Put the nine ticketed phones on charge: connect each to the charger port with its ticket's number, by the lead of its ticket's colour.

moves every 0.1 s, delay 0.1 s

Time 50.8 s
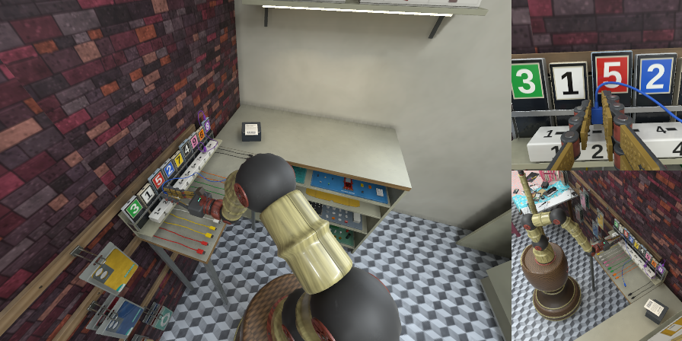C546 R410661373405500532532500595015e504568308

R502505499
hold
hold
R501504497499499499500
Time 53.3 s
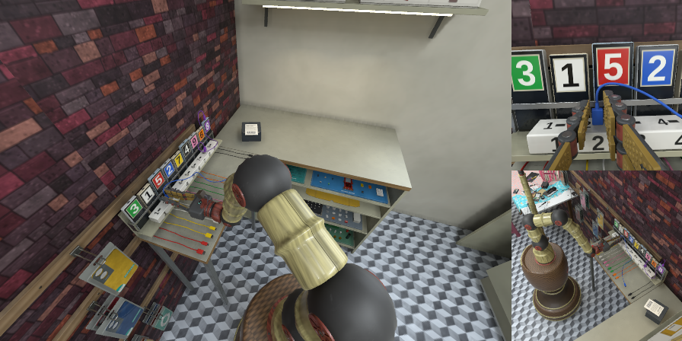C546 R410664373405499532532500595023e502571310

R503499500
R510497497
R520495495500500499500e512495495
R532493500500498496500e521490494
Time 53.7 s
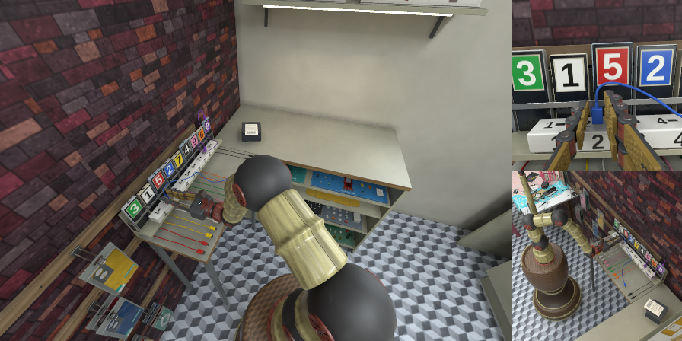C546 R412663372405499532532500595022e503571310

R538491508499496492500
R538493521498492485500
R534495531499489477500
R532496536500488473500
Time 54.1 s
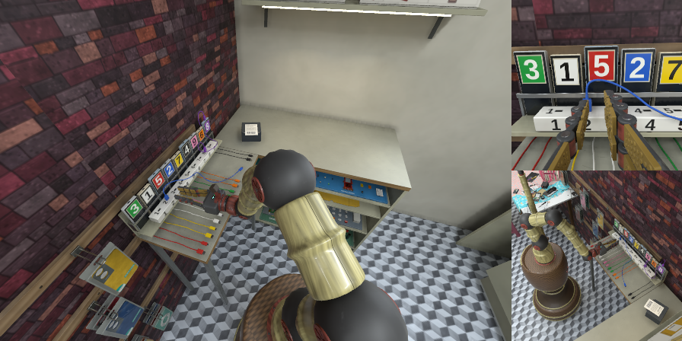C546 R425661375404510526526498596022e513564308

R532496536501487472500
R533498536501487472500
R533498536502486472500
R532499536504486472500
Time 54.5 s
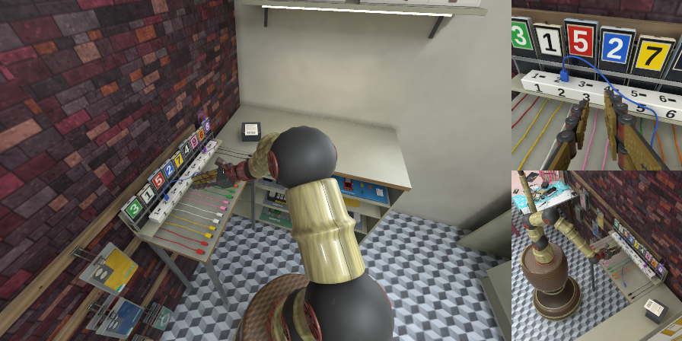C546 R438661389412546508505492600022e518555311

R532500536505485472500
R532502535506485472500
R532504535506485472500
R531505535507484473500
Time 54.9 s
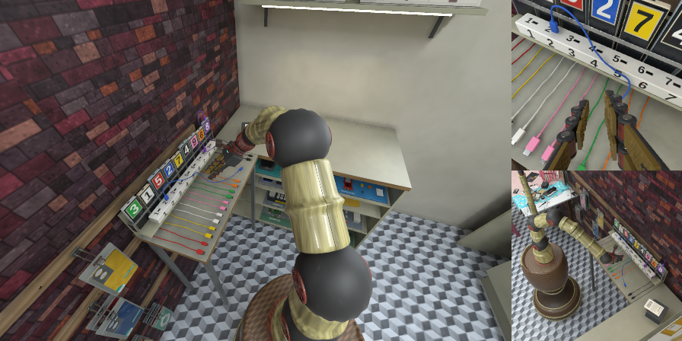C546 R452662404436577495479489597022e517553320

R531506535508484473500
R531507534508484473500
R531508534509484474500
R531509535509485477500
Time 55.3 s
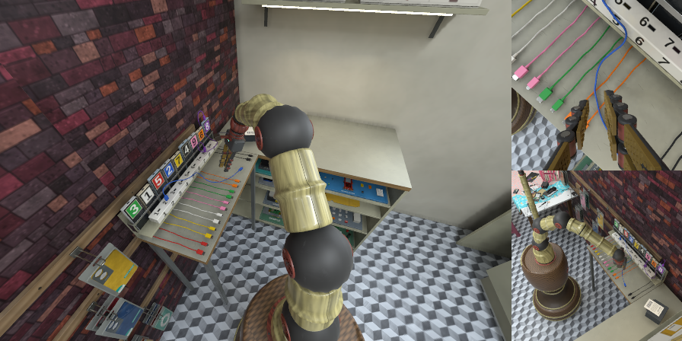C546 R465665418471595492454493588022e512557330

R531509535508487480500
R526507529505492487500
R518504521503496494500
R510501510
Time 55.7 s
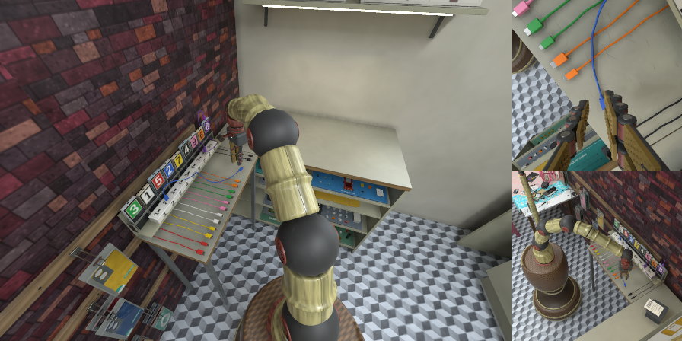C546 R478669432498600499438500578022e508563338

hold
hold
hold
R499499499
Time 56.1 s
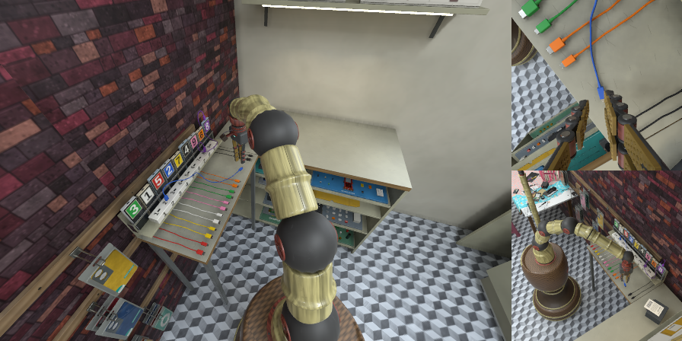C546 R480670435499600500437500577022e509565339

hold
R499499499
R499499498
hold
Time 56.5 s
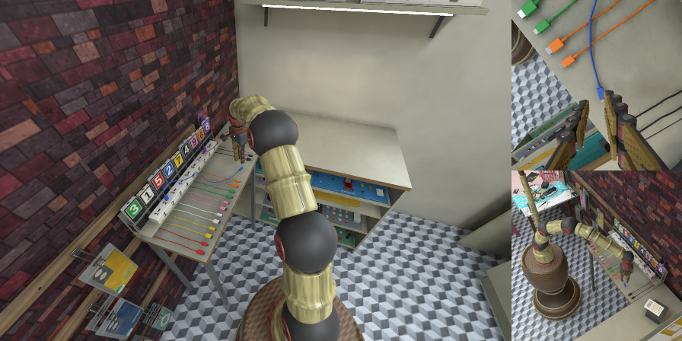C546 R480670435499600500437500577022e508565339

hold
hold
R499503499500497500497
R497509498500494500500
R495517498500490500500
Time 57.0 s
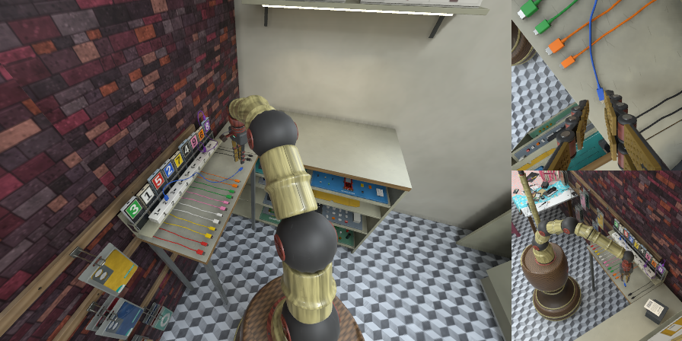C546 R480670435499600500436500576022e508565339

R495522498500487500500
R496527497500488500500
R496527498501490500500
R498522498
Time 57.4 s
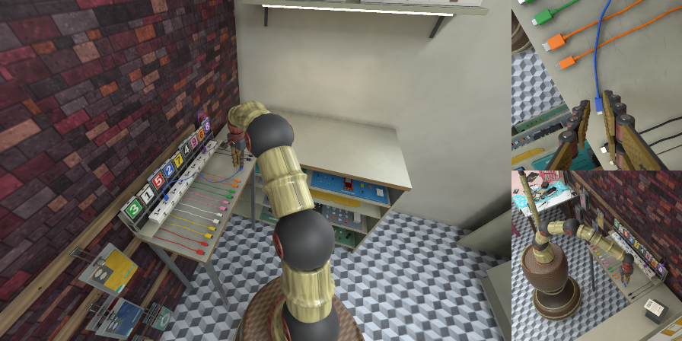C546 R478680434499600499424500565019e507569342

R499516498
R500508498500500500500
hold
R500501499
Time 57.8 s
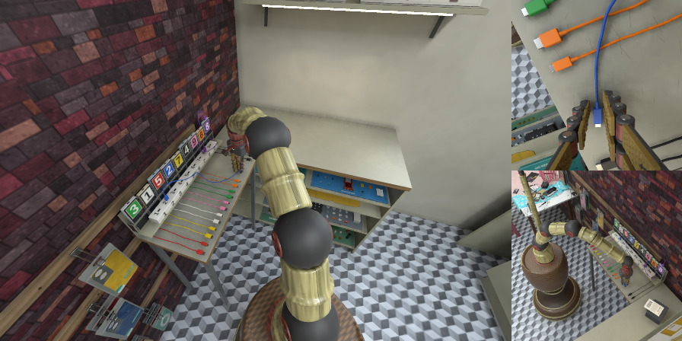C546 R477687434500600500421500561019e506571344

hold
R500501499500500500481
hold
hold
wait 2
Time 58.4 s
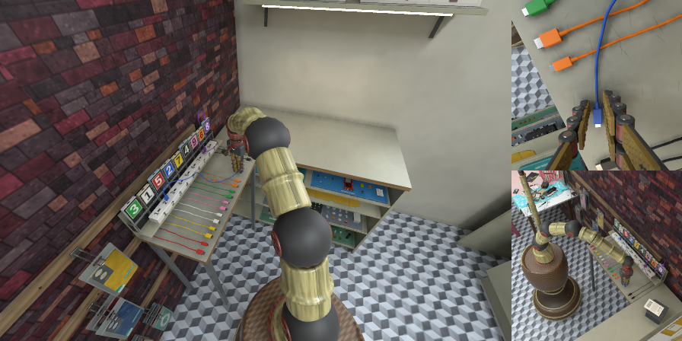C546 R477687435500600500421500561019e506572344

hold
hold
hold
hold
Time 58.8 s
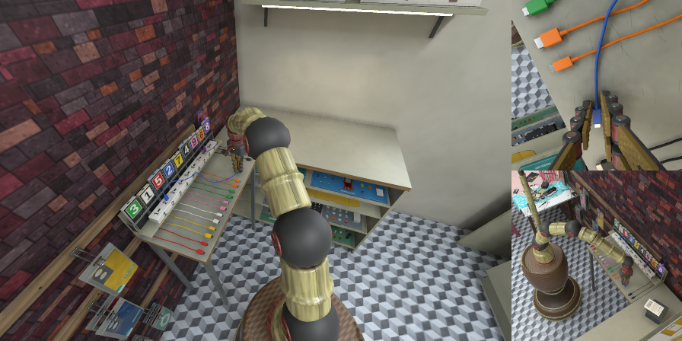C546 R477687435500600500421500561012e505572344

hold
R500499499
R500491499
R499480498
R496465496501503503500
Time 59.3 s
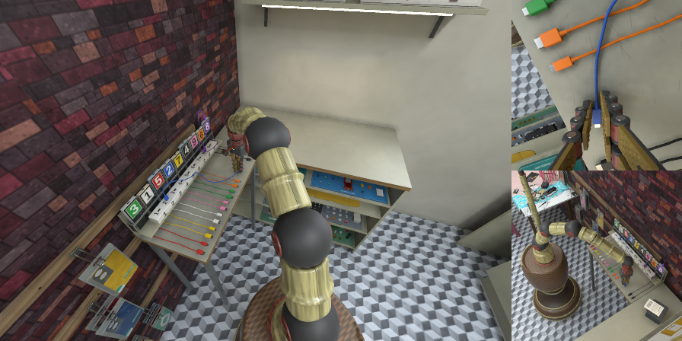C546 R477687434500600500421500561011e506571344

R491458492502506507500
R483457487504511514500
R475462483504516521500
R470467481503519526500
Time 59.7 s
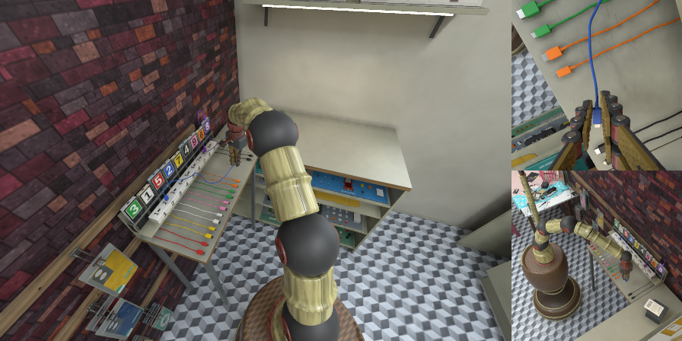C546 R473672432490599504427490568011e509562335

R469470481501519527500
R468472480500518528500
R468471480499518528500
R468471479497517529500
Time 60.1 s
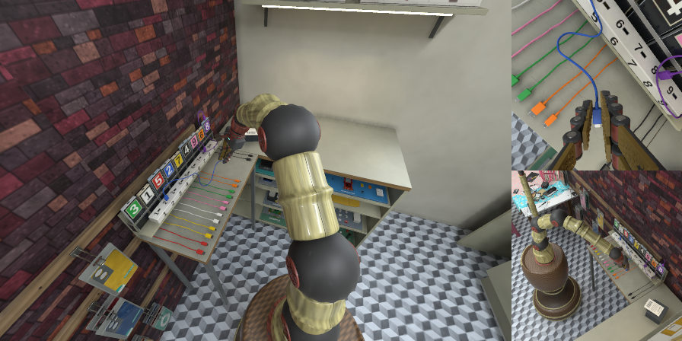C546 R460659424457589514457465583011e515553322

R468471479495515529500
R468472480494514530500
R468472480493513530500
R468473479492511531500
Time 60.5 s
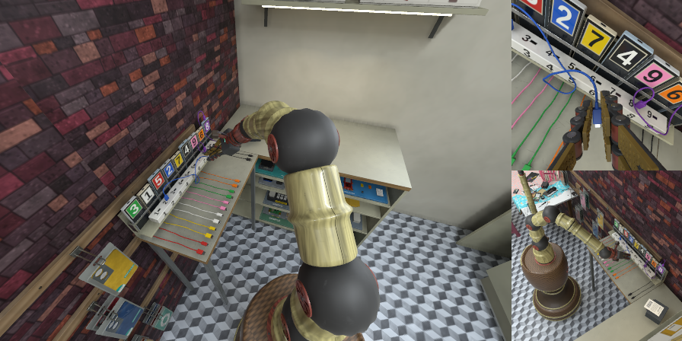C546 R446648416429566524493460591011e518549311

R468472478491509531500
R468473479490508531500
R466473479490506531500
R462476483490504531500
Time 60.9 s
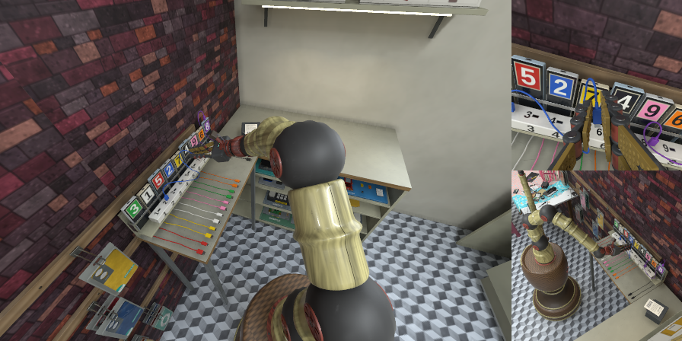C546 R433637408411535529522475594011e518551306

R458481488490503528500
R457492492493501520500
R461501491497500511500
R473506487
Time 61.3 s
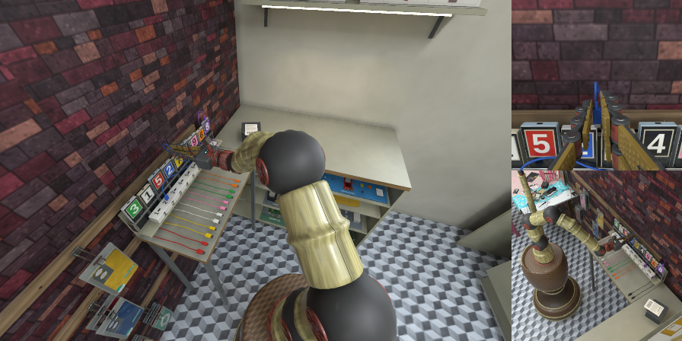C546 R416630403405504532532498595011e512557309

R486506483
R496503488
R500501495
hold
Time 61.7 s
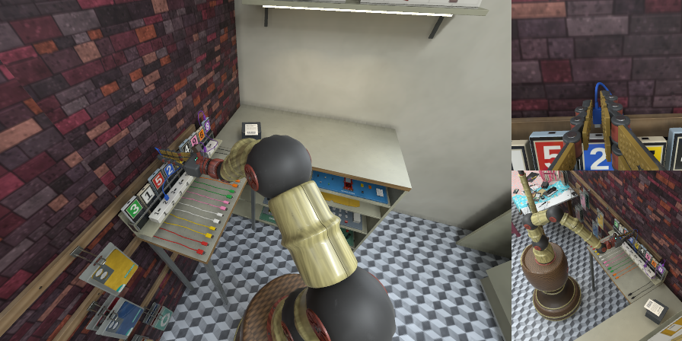C546 R408632398405501532532499595011e509559308

hold
hold
hold
R502497499
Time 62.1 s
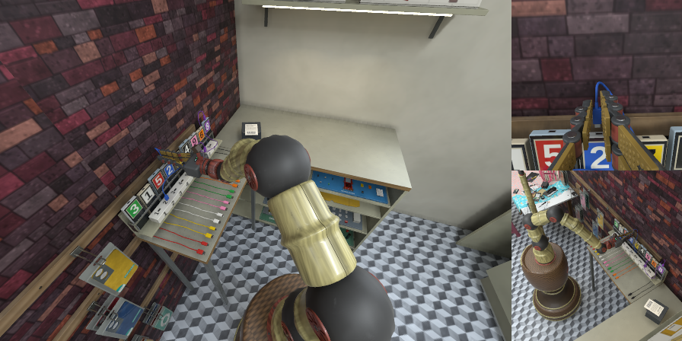C546 R408633398405501531531499595011e509559309

R503497499
hold
hold
hold
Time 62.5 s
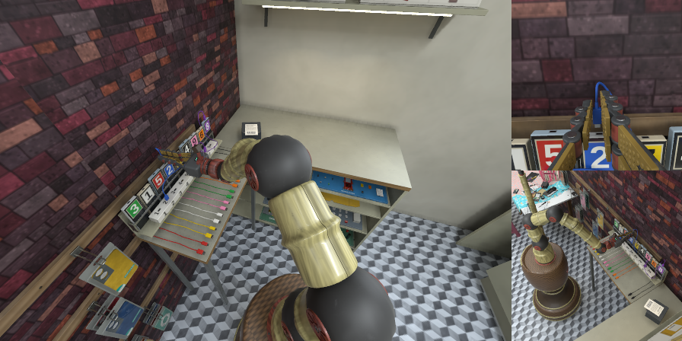C546 R408632398405501532532499595011e509559308

R502501500500500501500
R503503501
R503504501500501501500
R502503500
R501504499
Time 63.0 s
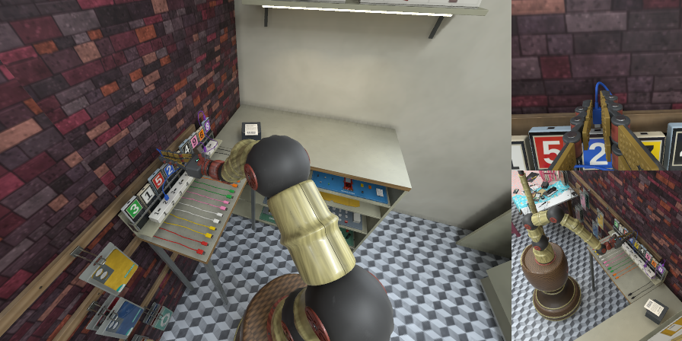C546 R409634398405500532532500595011e509560309

R501504499
R501503499
hold
hold
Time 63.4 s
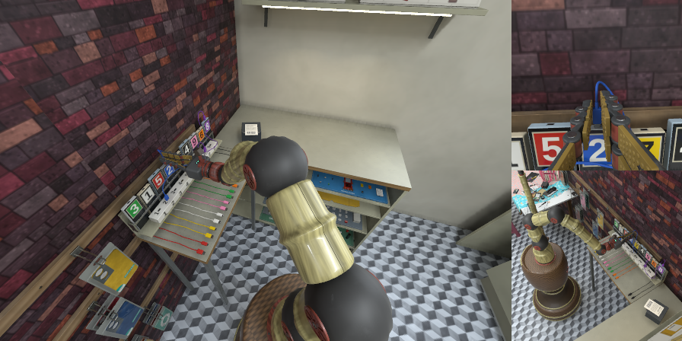C546 R409635398405499532532500595011e508561310

R502504501499500499500
R503507501499501498500
R503508501
R503509501499501498500
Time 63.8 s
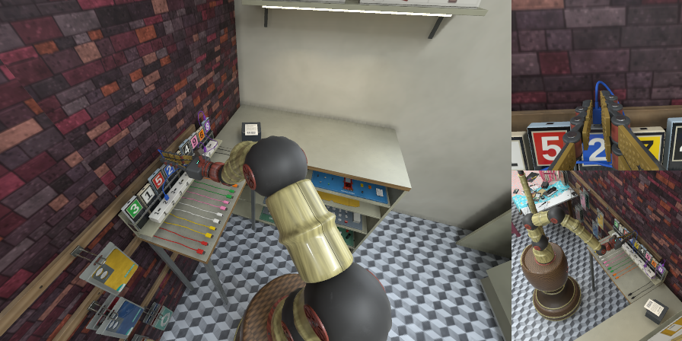C546 R409636399406499533533500594011e508561311

R502510500
R502512499498500497500
R502512498
R502512498
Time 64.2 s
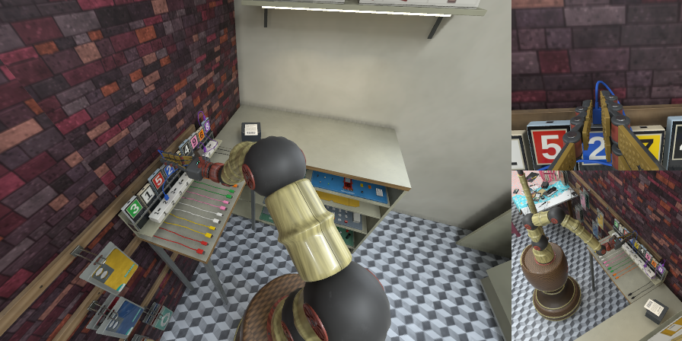C546 R408637399405500533533500595011e507561312

R502510498
R502509498498500498500
R502504499499500499500
R501498499500500500500
R501497499
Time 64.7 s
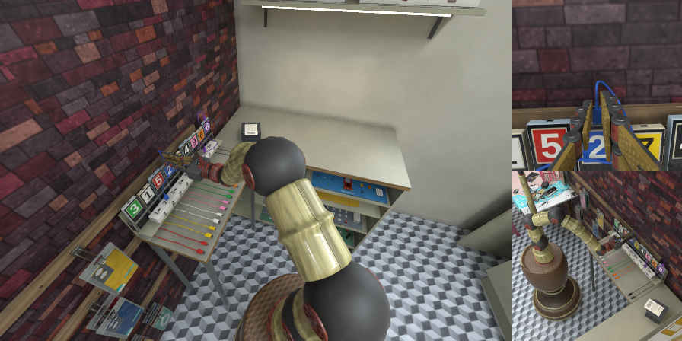C546 R408637399405499533533500595011e507562312

hold
hold
R501497499500500501511
hold
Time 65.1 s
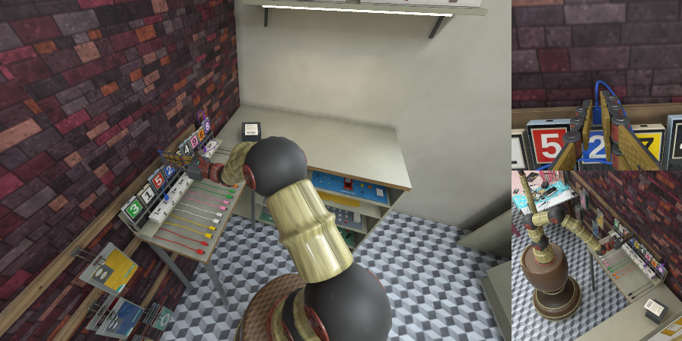C546 R409637398405500533533500595011e508561311

hold
hold
hold
hold
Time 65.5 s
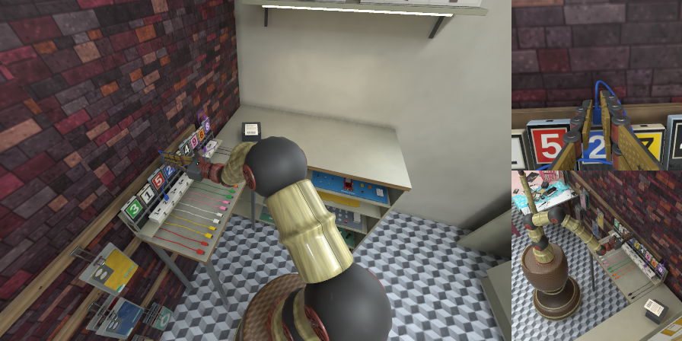C546 R409636398405499533533500595013e508561310

hold
hold
R507498498
R516496495
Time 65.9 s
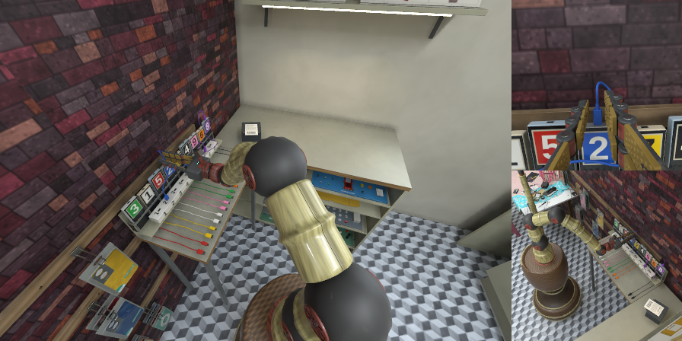C546 R409636398405499533533500595022e508561311

R526496490498498497500
R534500484494496492500e520489483
R535507480489493486500e520486480
R529513478486491481500
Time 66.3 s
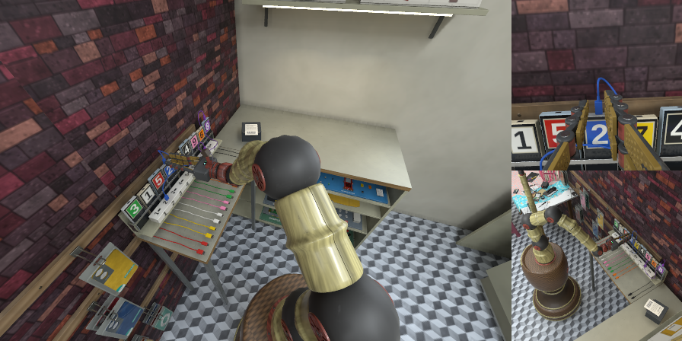C546 R418636394405505530530502595022e514557306

R524516480485491477500
R523521480485491474500
R525519480486492473500
R526518479488493472500
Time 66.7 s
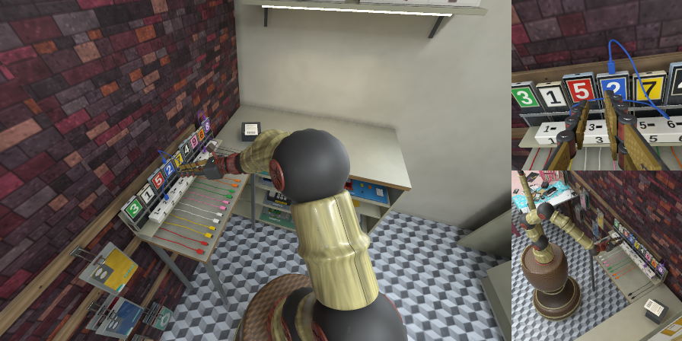C546 R429643385409538514521515597022e518549300

R526518478490494471500
R526519478491495470500
R526519479493496469500
R526519479496497469500
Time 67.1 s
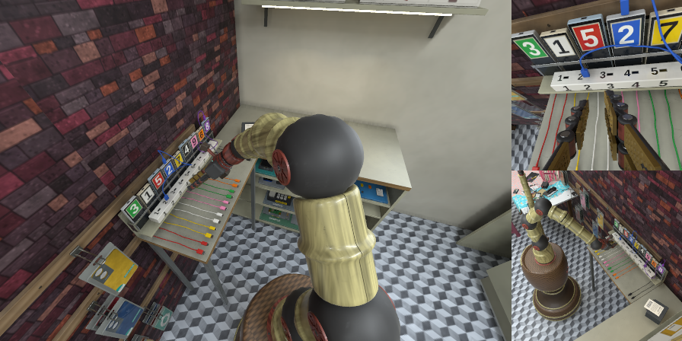C546 R439652376431572498520523595022e518542297

R527519478499497469500
R528519478501498469500
R528519478504498470500
R528519477506499472500
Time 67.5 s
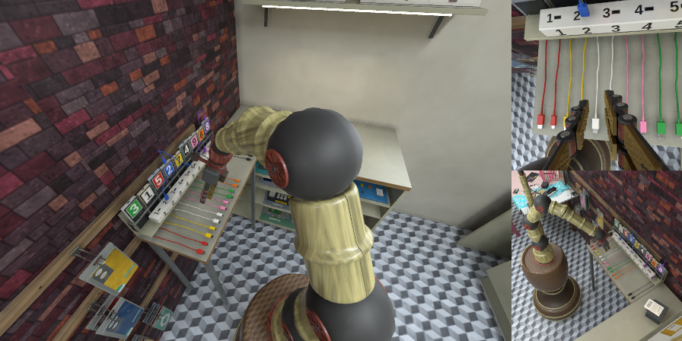C546 R450660367468594493525516595022e516539294

R526517479506499478500
R522514483504499487500
R515509489
R508503495500500498500
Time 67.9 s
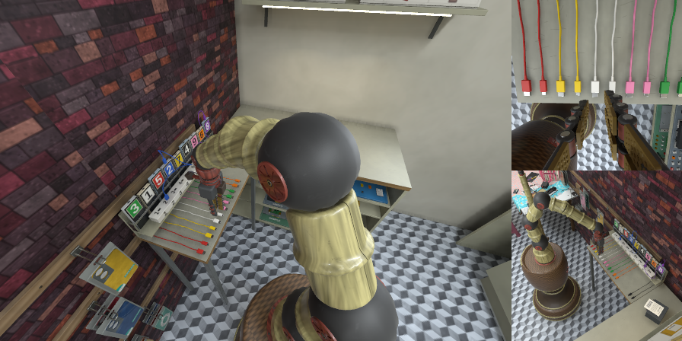C546 R461668359498600500527501596022e514538290

hold
hold
hold
R501499499
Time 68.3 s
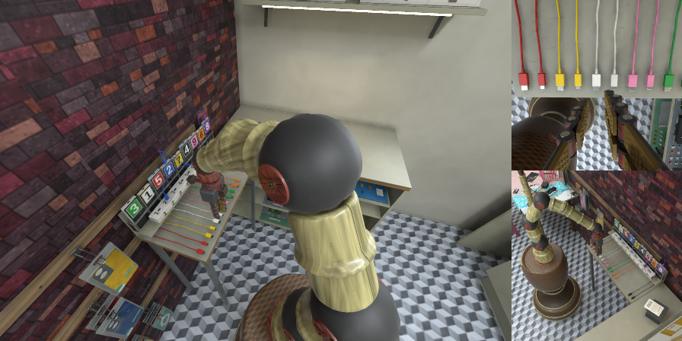C546 R463669357500600500527500596022e514538289

hold
R501500499
hold
R501499500
hold
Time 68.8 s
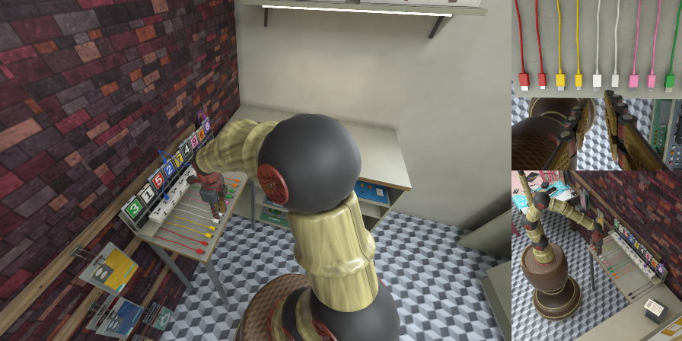C546 R462670357500600500527500596022e513538290

hold
R497504501500501500500
R492511504500502500500
R486520506500503500500
R483525508500503501500
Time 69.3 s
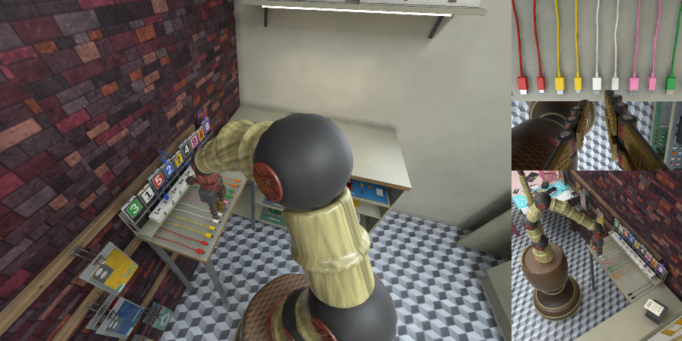C546 R460672358500600500528500596022e511539292

R485527506501502501500
R491526504501502501500
R496520501
R500514500
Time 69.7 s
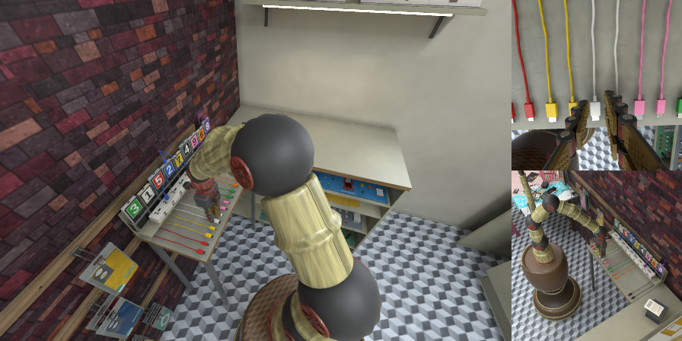C546 R455683361500600500531500595022e504544299

R501506499
hold
hold
R502502500500500500490
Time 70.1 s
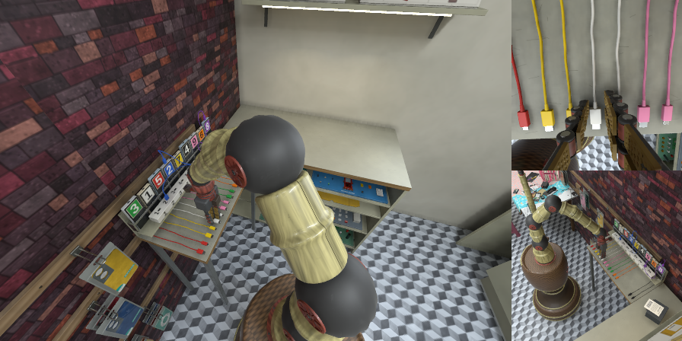C546 R454687361500600500532500595022e502545301

R502502500500500500490
R502502499500500500490
hold
hold
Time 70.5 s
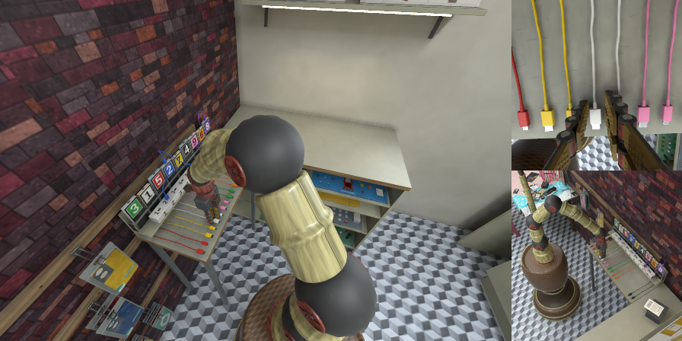C546 R454687361500600500532500595022e502546302

R502501500500500500480
hold
hold
R502500500
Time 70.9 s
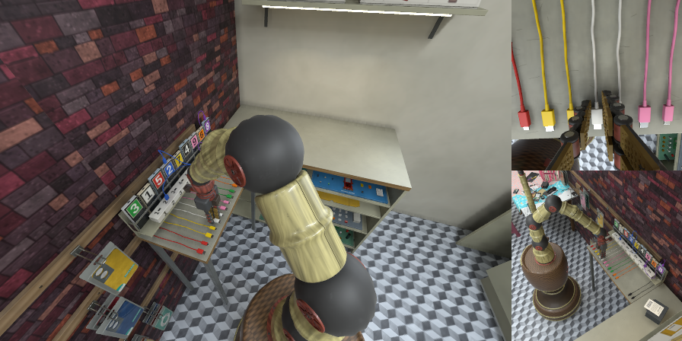C546 R454687361500600500532500595015e502546302

R502492500
R501481500500500501500
R497468499498500507500
R492463497496500514500
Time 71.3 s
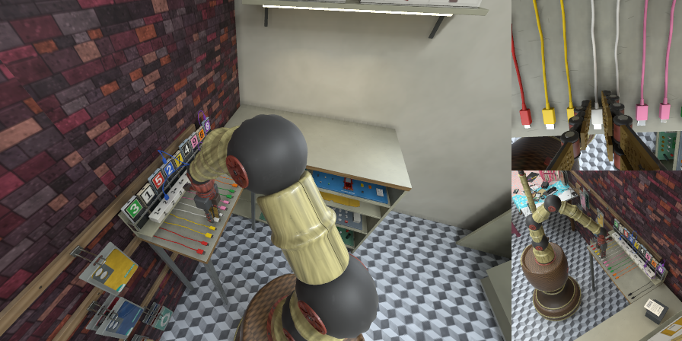C546 R454684361499600500532500595015e504544300

R486466497494500522500
R480473498494500527500
R475479498497500530500
R472482498500500531500
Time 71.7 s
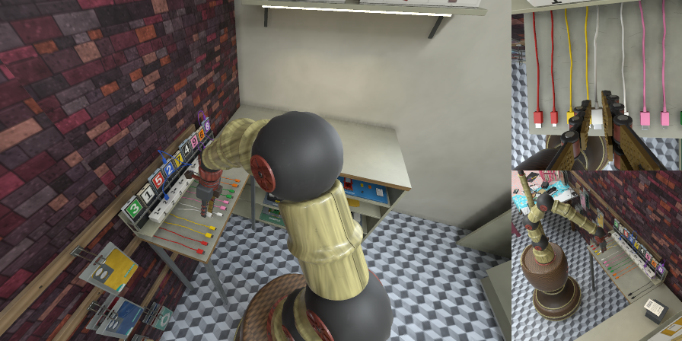C546 R447671360472596493530515594015e512541295

R472483497502501532500
R473482498505502532500
R473482499508504531500
R474482499510505530500
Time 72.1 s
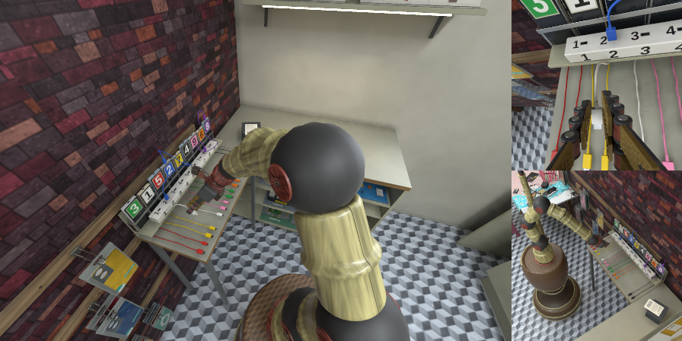C546 R435664359433574496522524594015e518543291

R474483499512506529500
R473485499513506528500
R473488499515507527500
R473492500516509526500
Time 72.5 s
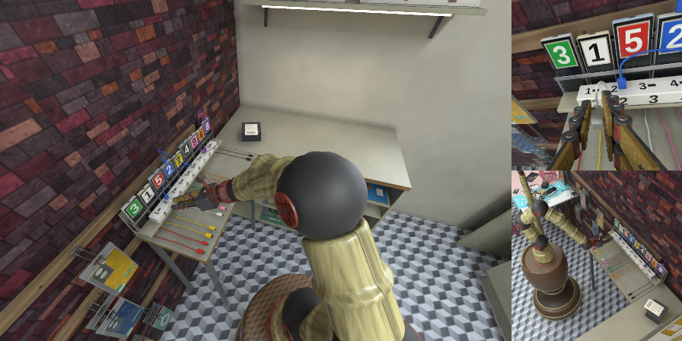C546 R423658359410541512520517596015e519552288

R473498501516509523500
R474502501515509519500
R477507501510506512500
R481508500505503506500
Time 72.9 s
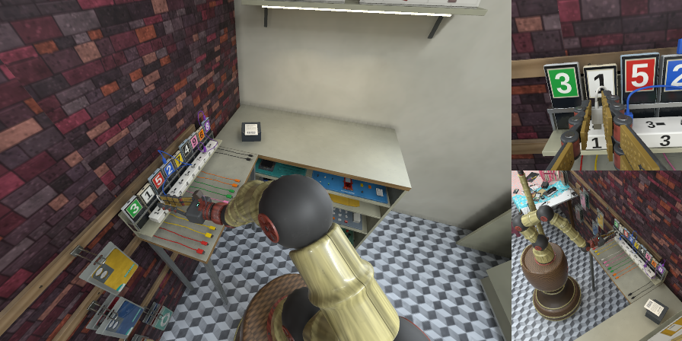C546 R411656360404507529529503596015e513566292

R489504500
Re500510498
hold
Re501506497
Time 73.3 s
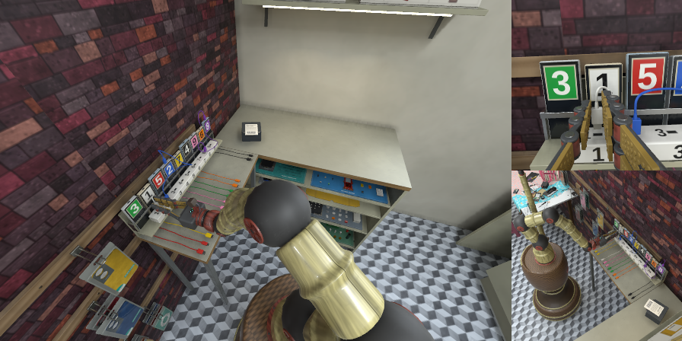C546 R406659360405500531531500595015e509571294

hold
hold
R501499500
hold
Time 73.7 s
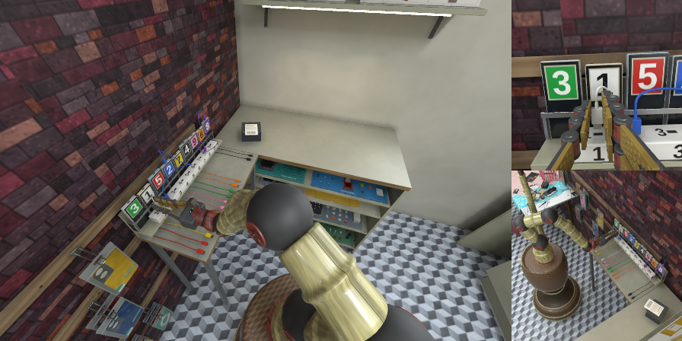C546 R406659360405500531531500595015e509572293

hold
R502497501
hold
hold
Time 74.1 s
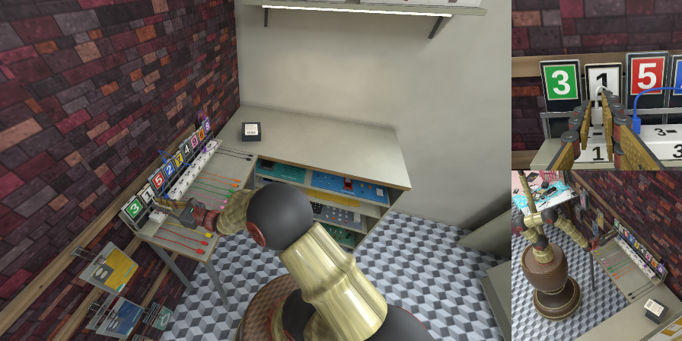C546 R406659360405501531531500595015e509572293

hold
R500502499500501501500
R500505499501502501500
R501507499
